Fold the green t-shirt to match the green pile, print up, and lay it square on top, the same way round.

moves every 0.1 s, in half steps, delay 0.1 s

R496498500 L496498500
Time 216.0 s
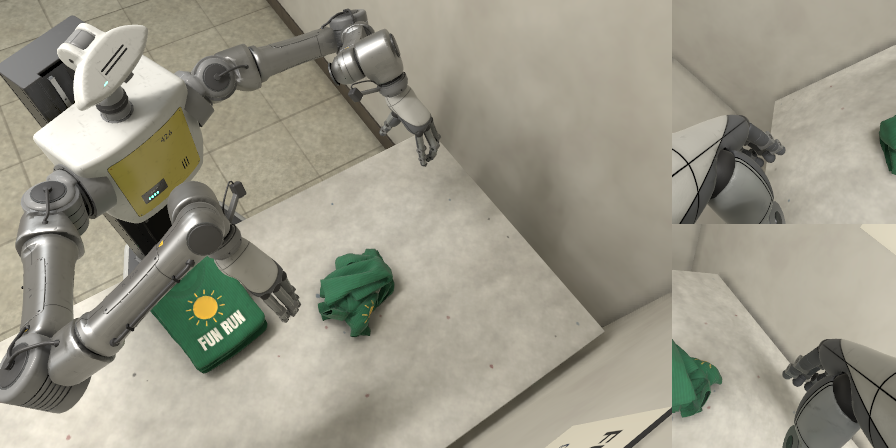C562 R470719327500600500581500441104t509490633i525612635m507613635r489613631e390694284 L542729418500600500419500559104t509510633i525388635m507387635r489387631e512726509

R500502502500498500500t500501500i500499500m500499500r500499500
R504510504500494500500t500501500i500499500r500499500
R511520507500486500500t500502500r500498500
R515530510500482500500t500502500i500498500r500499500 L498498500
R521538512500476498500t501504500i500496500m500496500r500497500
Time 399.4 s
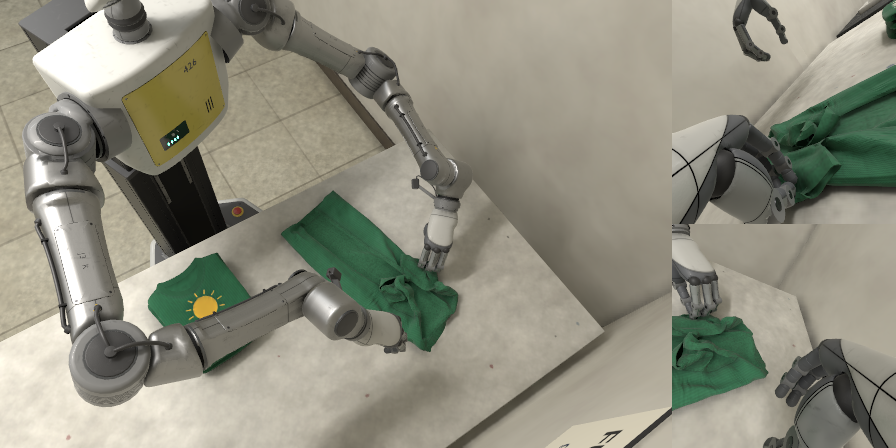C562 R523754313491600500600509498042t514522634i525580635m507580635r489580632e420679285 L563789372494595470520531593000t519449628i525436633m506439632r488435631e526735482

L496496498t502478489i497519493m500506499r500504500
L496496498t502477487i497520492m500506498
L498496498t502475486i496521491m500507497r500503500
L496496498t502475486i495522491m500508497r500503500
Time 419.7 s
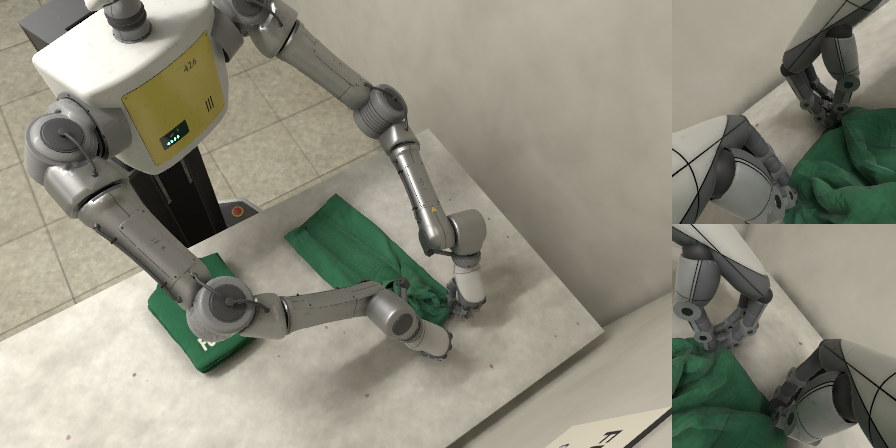C562 R559790319503600508594500465000t519551632i526560637m506552634r489551631e449711315 L578790343492600497463500593000t518454632i518438634m505442634r489444631e528726443

Rt500501501m500501501 Lt504468482m500509496
Rt501516493i496484494m499496498 Lt504468482m500510495r500501500
Rt504531484i493477490m499491495 Lt504468482m500511495
Rt505539476i491472486m499488493 Lt504468482
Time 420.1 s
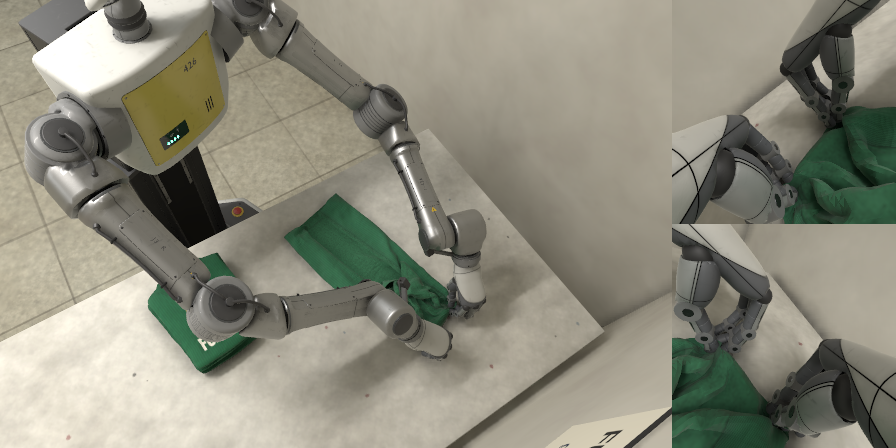C562 R559790319503600508594500465000t519551634i527557637m506549634r489551631e449711315 L578790343492600497463500593000t518452632i524438635m506441634r489444631e528726443

Rt505537477m499490494 Lt504468482i497523489
Rt505536478 Lt504468482
Rt504534479 Lt504468482i497524489
R496496502t504534479 Lt504468482
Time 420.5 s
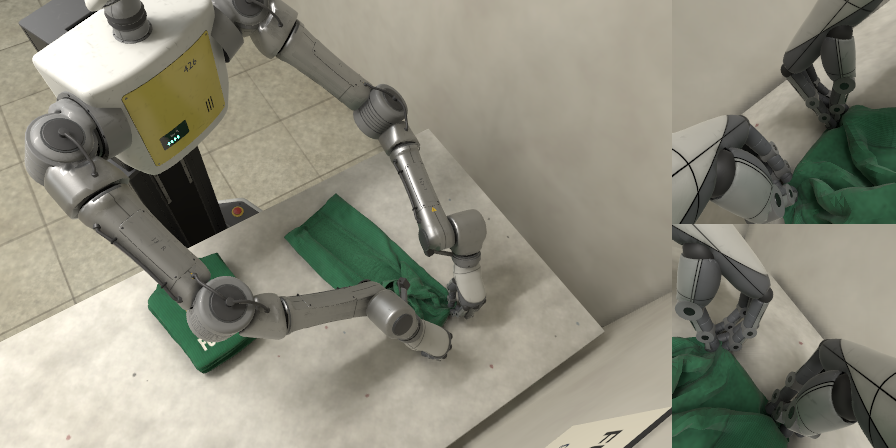C562 R559791319503600508594500465000t519554633i528557637m506543631r489551631e449712315 L578790343492600497463500593000t518452632i522438635m506441634r489445631e528726443

R496492502t504534479 L496494502t504468482r500501500
R496488502t504534479 L496488502t504468481m500512494
R496482502t504534479e504490498 L496482504t504468481
R494476503t504534479e503486494 L493476505t504468481
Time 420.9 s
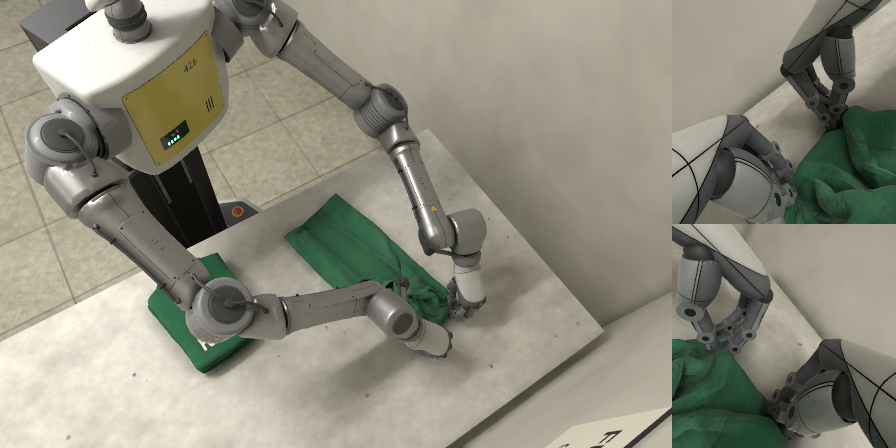C562 R559789320503600508594500465000t519554633i528557637m506543631r489551631e449711314 L578789343492600497463500593000t518452632i526439635m506441635r489445631e528726443

R489470507t504534479e499482488 L489470507t504468481
R487468509t504534479e495484487 L487466509t504468481
R485466512t504534479e496482485 L487464513t504468481
R482462514t504534479 L486462515t504468481
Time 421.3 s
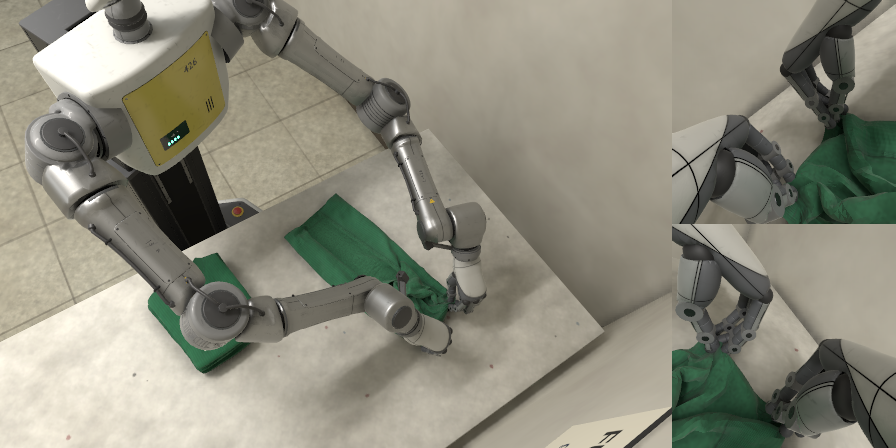C562 R558784321503600508594500465000t519554633i528557637m506543631r489551631e448708311 L576783344492600497463500593000t518452632i526439635m506441635r489446631e530726447

R478458520t504534479 L482458516t504468481
R472454521t504534479 L478456520t504468481
R467456527t499492502i497497499m501512505r500504500 L475456523t504468481
R467458527500500500500t498491501i498498499 L475456525t504468481
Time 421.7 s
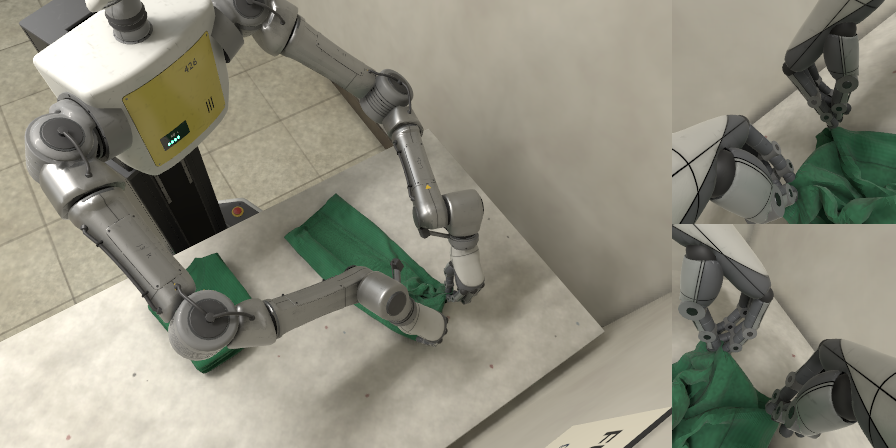C562 R552774326503600508594500465000t519553633i528558637m506544631r489552631e443702304 L572774348493600497463500593000t518452632i526439635m506441635r489446631e532725455

R467460527i498498499m500511504 L475458525t504468481
R469462529t499496500i499496499m500507503 L473464525t504468481
R467464529t500502498i499494498m500505502e490478485 L471466527t504468481
R467468529t500499500i499496499m500505503 L471468527t504468481
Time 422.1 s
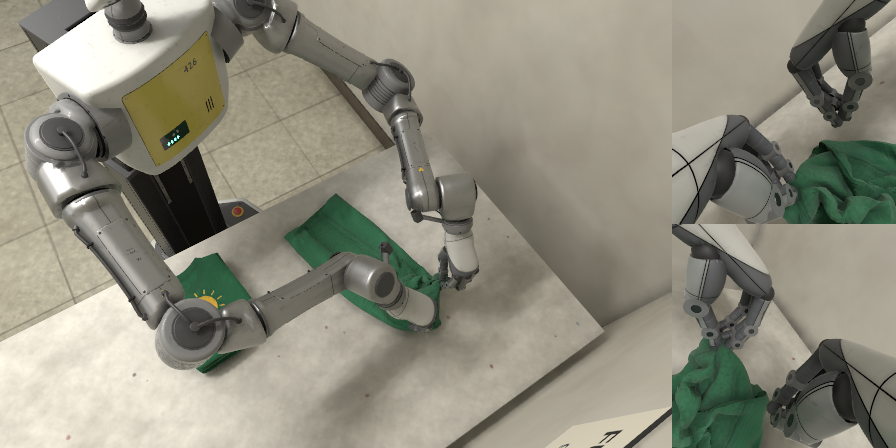C562 R547767331504600508594499465000t518549632i527558637m506549632r489555631e440700301 L567767353493600497463500593000t518452632i526439635m506441635r489446631e534724461

R469472525 L475472525t504468481
R473476523 L478478522t504468481
R480482516t500499500 L482484516t504468481
R487488511 L487490509t504468481
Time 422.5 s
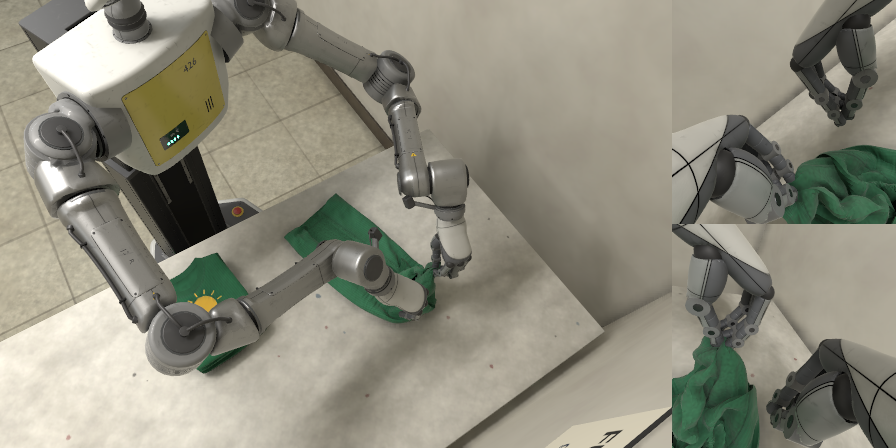C562 R541762336503600508594499465000t518549632i527558637m506549633r489555631e438697298 L563762358493600497463500593000t518452632i526439635m506441635r489446631e534724467

R493494505 L493494505t504468481
Lt504468481
Rt500499500i499497499 Lt504468481
Lt504468481
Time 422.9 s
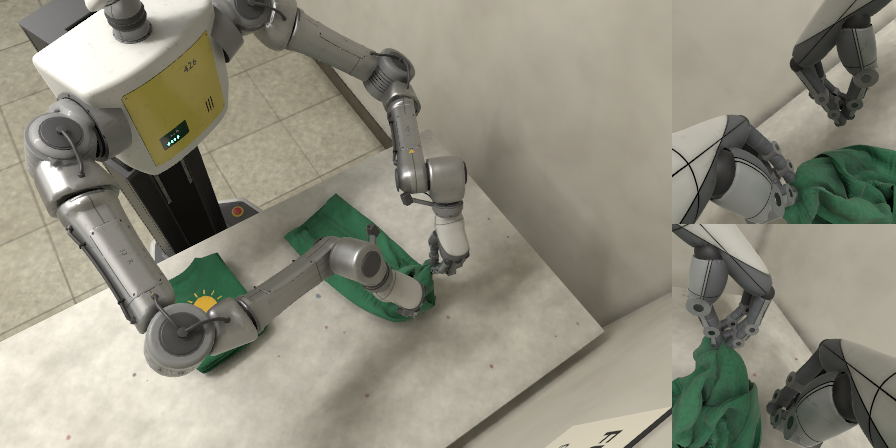C562 R540761337503600508594500465000t518549632i527557637m506550633r489555631e437696297 L562762359492600497463500593000t518452632i526439635m506441635r489446631e534723469

Lt504468481
R496498502i500498499m500505502 Lt504468481
Rt500499500 Lt504468481
R498498498 L500500498t504468481
R501498492m499504502 L503502494t504468481
R503500486t499497501i499499500m499504502r500501500 L507506489t504468481
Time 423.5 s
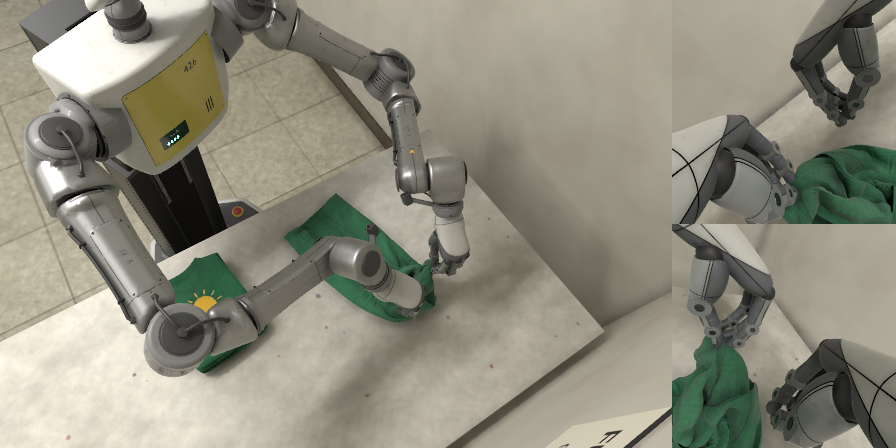C562 R540761337503600508594500465000t518548632i527557636m506552634r489555631e437696297 L562762359492600497463500593000t518452632i526439635m506441635r489446631e534723469

R506500483t499494501i500502500m499505501r500503500 L510510485t504468481
R508500481t498489501i500508501m501509501r500507500 L514514483t504468481
R508500479t499493501i500504500m501505500r500504500 L516516482t504468481
R509502477t499494501i499506500m501506500r500505500 L516520480t504468481
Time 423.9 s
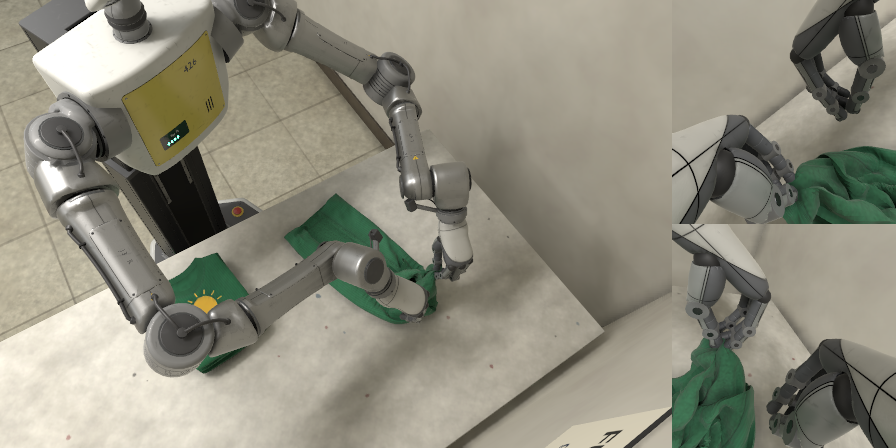C562 R542761333503600508594500465004t517540633i527561637m505560635r489560631e437696297 L565765355492600497463500593000t518452632i526439635m506441635r489446631e534724464

R509504477r500503500 L516520480t504468481
R508504479t499495500i499506499m500506500r500506500 L516522482t504468481
R508504479t500498500i499502499m500502500r500503500e508496505 L516522484t504468481
R508504479t499496500i499504499m501504500r500505500 L514524481t504468481
